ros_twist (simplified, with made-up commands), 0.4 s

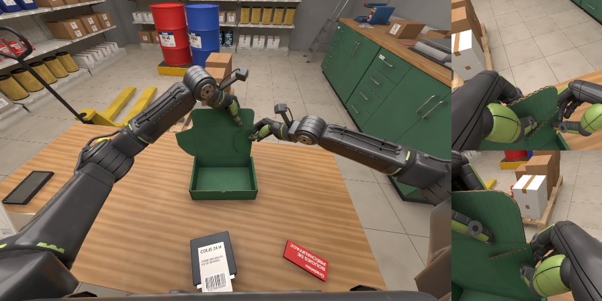R 545 -103 994, 4 70 -71, 99 -10 -4, 0, tips 15 48 119, 21 61 125, 3 62 124, -13 59 121, -28 60 110. L 559 -62 1058, -15 -45 -88, -98 16 9, 0, tips 16 -42 124, 20 -54 125, 5 -52 124, -12 -51 121, -27 -49 109. Base. Head -1 48. Camera 103 -3 1413, 67 -1 -74, -2 -100 0

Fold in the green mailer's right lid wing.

right_twist: {linear: {x: 0.005, y: 0.013, z: -0.002}, angular: {x: 0.00, y: 0.08, z: 0.10}}
right_gripper: {position: 0.000}
right_thumb: {thumb_x: -0.004, thumb_y: -0.008, thumb_z: 0.006}
right_index: {index_x: 0.000, index_y: 0.000, index_z: 0.000}
right_middle: {middle_x: 0.002, middle_y: 0.001, middle_z: 0.001}
right_ring: {ring_x: 0.000, ring_y: 0.000, ring_z: 0.000}
right_little: {little_x: 0.000, little_y: 0.000, little_z: 0.000}
left_twist: {linear: {x: 0.000, y: 0.000, z: 0.000}, angular: {x: 0.01, y: 0.00, z: 0.00}}
left_gripper: {position: 0.000}
left_thumb: {thumb_x: 0.000, thumb_y: 0.000, thumb_z: 0.000}
left_index: {index_x: 0.000, index_y: 0.000, index_z: 0.000}
left_middle: {middle_x: 0.000, middle_y: 0.000, middle_z: 0.000}
left_ring: {ring_x: 0.000, ring_y: 0.000, ring_z: 0.000}
left_little: {little_x: 0.000, little_y: 0.000, little_z: 0.000}
cmd_vel: {linear: {x: 0.000, y: 0.000}, angular: {z: 0.000}}
head: {pan: 0.00, tilt: 0.00}
